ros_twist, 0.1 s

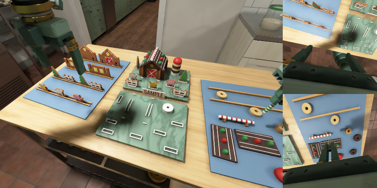R 555 -303 159, 0 0 -100, 10 -99 0, 9. L 408 331 253, 0 1 -100, 0 -100 -1, 110. Base. Head 17 46. Camera 174 24 461, 67 21 -72, 30 -96 0

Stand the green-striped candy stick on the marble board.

right_twist: {linear: {x: -0.023, y: 0.254, z: 0.033}, angular: {x: 0.02, y: 0.00, z: 0.16}}
right_gripper: {position: 0.007}
left_twist: {linear: {x: 0.000, y: 0.000, z: 0.000}, angular: {x: 0.00, y: 0.00, z: 0.00}}
left_gripper: {position: 0.110}
cmd_vel: {linear: {x: 0.000, y: 0.000}, angular: {z: 0.00}}
head: {pan: 0.00, tilt: 0.00}
